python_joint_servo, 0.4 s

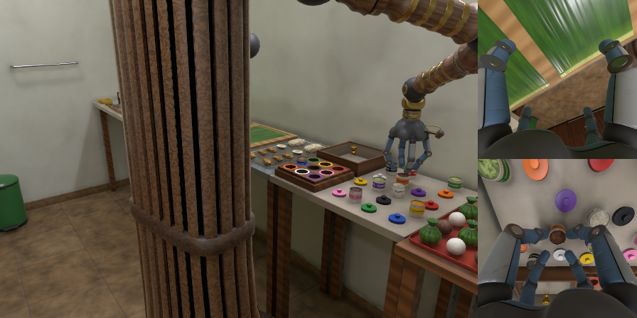R joints 46 76 -116 89 74 -64 -75, 680 -269 83, 0 0 -100, -57 82 0, 53, tips 0 -37 179, 36 0 179, 0 36 179, -37 0 179. L joints 9 67 87 67 -67 -84 13, 616 736 164, 0 0 -100, 0 -100 0, 195, tips 0 110 179, 110 0 179, 0 -110 179, -110 0 179. Torso joints 527. Base. Camera -667 -752 581, 67 67 -34, 70 -71 -2
right.servo_j([0.802, 1.322, -2.026, 1.550, 1.299, -1.120, -1.308])
right.gripper.move(0.053)
right.move_thumb(0.000, -0.037, 0.179)
right.move_index(0.036, 0.000, 0.179)
right.move_middle(0.000, 0.036, 0.179)
right.move_ring(-0.037, 0.000, 0.179)
left.servo_j([0.156, 1.161, 1.512, 1.175, -1.167, -1.465, 0.230])
left.gripper.move(0.195)
left.move_thumb(0.000, 0.110, 0.179)
left.move_index(0.110, 0.000, 0.179)
left.move_middle(0.000, -0.110, 0.179)
left.move_ring(-0.110, 0.000, 0.179)
torso.move(0.527)
base.move(0.000, 0.000, 0.000)

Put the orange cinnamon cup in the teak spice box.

right.servo_j([0.788, 1.273, -2.041, 1.493, 1.271, -1.094, -1.326])
right.gripper.move(0.048)
right.move_thumb(0.000, -0.033, 0.179)
right.move_index(0.032, 0.000, 0.179)
right.move_middle(0.000, 0.033, 0.179)
right.move_ring(-0.032, 0.000, 0.179)
